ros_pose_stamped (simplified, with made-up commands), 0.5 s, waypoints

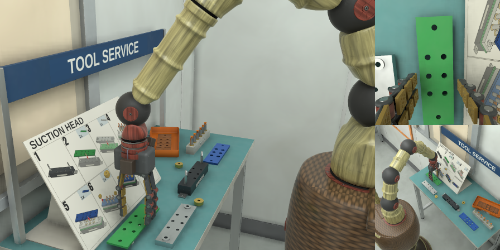R 544 243 48, -1 0 -100, 99 12 -1, 63. Base. Camera 45 985 605, 41 -85 -34, -90 -44 3
pose: {position: {x: 0.5443, y: 0.2433, z: 0.0478}, orientation: {x: -0.665, y: -0.747, z: 0.004, w: 0.002}}
gripper: {position: 0.0635}
base: {forward: 0.0000, left: 0.0000, turn_left: 0.000}

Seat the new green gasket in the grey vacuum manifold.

pose: {position: {x: 0.5434, y: 0.2451, z: 0.0318}, orientation: {x: -0.664, y: -0.747, z: 0.003, w: 0.002}}
gripper: {position: 0.0703}
base: {forward: 0.0004, left: -0.0004, turn_left: 0.000}
